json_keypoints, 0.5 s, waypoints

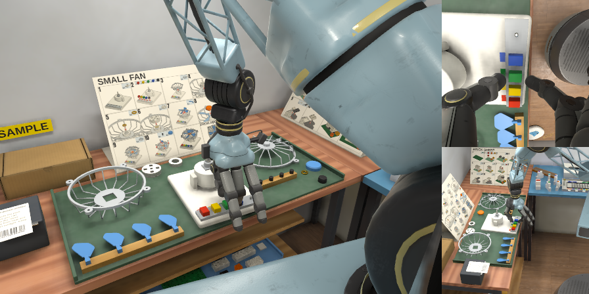R 600 -8 70, 0 0 -100, -99 -12 0, 30, tips 0 -27 176, 30 112 166, 0 26 178, -30 112 167. Camera -49 235 566, 84 -29 -46, -32 -95 1
{"arm": {"points": [599.8, -7.8, 189.9, 624.7, -5.3, 69.9, 575.2, -11.1, 69.9], "thumb": [0.0, -27.1, 176.0], "index": [30.3, 112.2, 166.3], "middle": [0.0, 26.1, 178.1], "ring": [-30.3, 112.0, 167.0]}}

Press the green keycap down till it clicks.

{"arm": {"points": [582.3, -9.8, 195.8, 598.1, -8.1, 74.2, 548.1, -13.9, 78.1], "thumb": [0.0, -26.9, 175.9], "index": [30.3, 123.9, 157.5], "middle": [0.0, 25.8, 177.8], "ring": [-30.3, 124.0, 157.1]}}
